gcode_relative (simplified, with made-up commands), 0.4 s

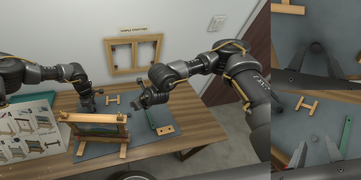R 487 -61 186, 47 31 -82, 55 -83 0, 41. L 582 205 62, 0 0 -100, -99 17 0, 45. Base. Camera 128 -11 697, 66 -9 -75, -14 -99 0

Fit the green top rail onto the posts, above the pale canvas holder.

T1 G91 G1 X19.6 Y-51.0 Z-77.4 A1.8 B-2.2 C-16.2 S40.7
